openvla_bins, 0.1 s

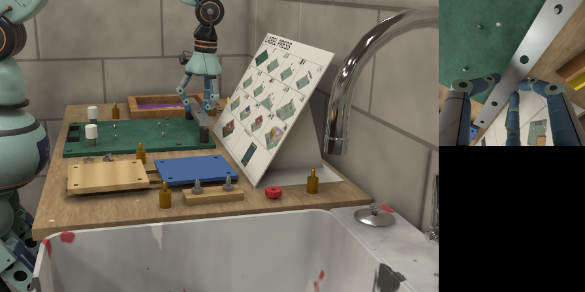R -52 -103 1369, -11 95 28, 97 4 24, 28, tips 0 -30 146, 12 13 142, -13 13 143. Base. Camera 391, 1 -95 -30

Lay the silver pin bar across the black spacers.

127 132 130 129 128 129 24 128 128 128 128 128 128 128 128 128 128 128 128
